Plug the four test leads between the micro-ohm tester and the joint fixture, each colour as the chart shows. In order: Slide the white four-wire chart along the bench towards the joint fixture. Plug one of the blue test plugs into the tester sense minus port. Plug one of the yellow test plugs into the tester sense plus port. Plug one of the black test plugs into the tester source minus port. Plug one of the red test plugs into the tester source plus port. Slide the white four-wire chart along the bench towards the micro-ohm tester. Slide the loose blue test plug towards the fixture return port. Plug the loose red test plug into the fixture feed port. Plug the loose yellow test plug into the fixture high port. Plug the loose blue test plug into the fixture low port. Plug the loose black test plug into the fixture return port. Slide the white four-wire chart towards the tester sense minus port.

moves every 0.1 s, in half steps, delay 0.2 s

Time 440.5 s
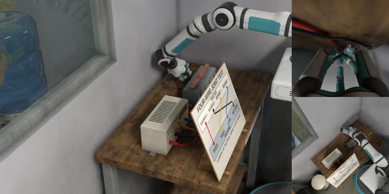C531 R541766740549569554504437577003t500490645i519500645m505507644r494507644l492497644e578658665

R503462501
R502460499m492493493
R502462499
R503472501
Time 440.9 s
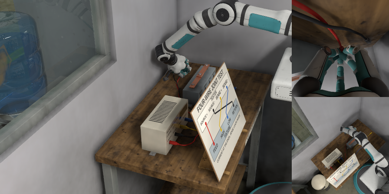C531 R541759740548569553504437578000t500489646i518501645m503500640r495508644l492497644e579652665

R503480501t500513492m493495495r509487490
hold
hold
Rl515505490
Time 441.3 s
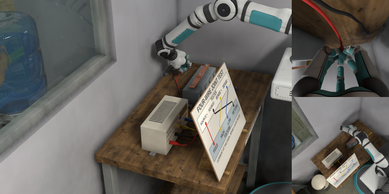C531 R541753740548569553504437578000t500489646i518502645m503500640r495508644l492497644e580648664

hold
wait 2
R502496499
R502488499e500492500
R502474499e500478500
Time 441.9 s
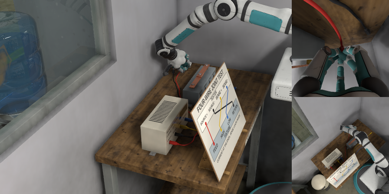C531 R541753740549569553504437578000t500489646i517502645m503500640r495508644l492497644e580647664

R503460501e500464500
R504450500e500456500
R503442501i483498490m494496495r508487490e502450499
R502444499e500452500
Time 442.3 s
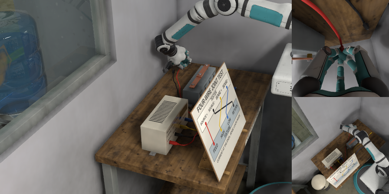C531 R541746740548569553504437578000t500489646i517502645m503500640r495508644l492497644e580642664

R502452499e500458500
R502462499e498464501
R503472501e498476501
Ri482498490
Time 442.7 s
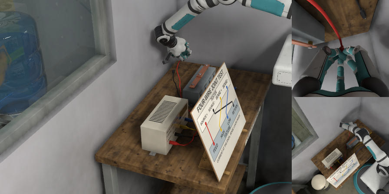C531 R541735740548569553504437578000t500489646i518502645m503500640r495508644l492497644e580631664

hold
R502498499
hold
hold
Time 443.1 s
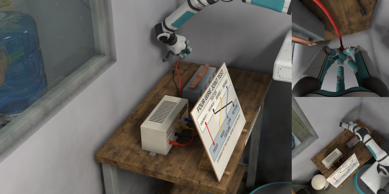C531 R541733740549569553504437578000t500489646i518502645m503500640r495508644l492497644e580628664

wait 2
R504492494502496499500
R504488488503490497500
R505484479506484493500
R503482475507480491500
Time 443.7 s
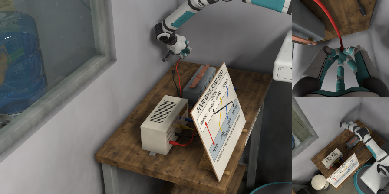C531 R541733740548569554503437577000t500489646i518502645m503500640r495508644l492497644e580626664

R503482469507476491500
R503484464507474491500
R502486461506472489500
R502488461506470489500
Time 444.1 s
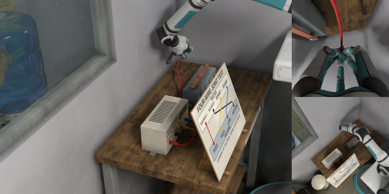C531 R541729735543563564488433574000t500489646i517502645m503500640r495508644l492497644e579619659

R499490460505468491500
R499490460503468492500
R499492460503468492500
R498496458502468493500
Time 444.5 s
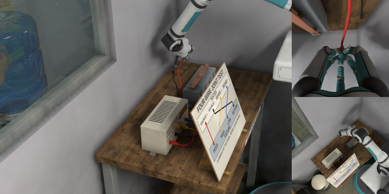C531 R540727727532557576467432565000t500489646i517502645m503500640r495508644l492497644e579611653

R497496458502468493500
R497494458500468496500
R497496458499468496500
R497496458499468496500
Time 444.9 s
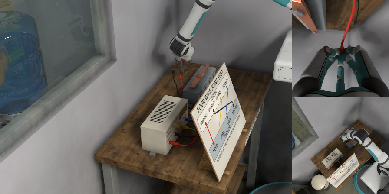C531 R539726718515554583448433553000t500489646i517502645m503500640r495508644l492497644e580605647

R497496458497468497500
R494496457497468497500
R493496455495468498500
R494496457493468498500
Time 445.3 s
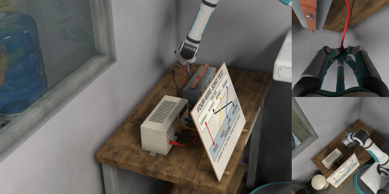C531 R536725707494555583433436538000t500489646i517502645m503500640r495508644l492497644e583598641

R492494458493466498500
R491494456493466498500
R491494454491468499500
R491494456491468499500
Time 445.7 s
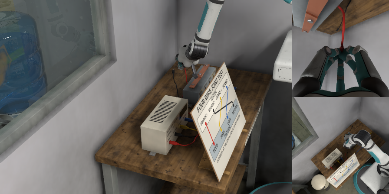C531 R534724698477558578425438525000t500489646i517502645m503500640r495508644l492497644e585593639

R494496457492468497500
R496496457492468497500t500514491i481499489m493494494r509486488l516506488
R499494460492468497500t500513492i482498490m493495495r508487489l515505489
R504496462494468496500t500515491i480499488m492493493r510485488l517506487
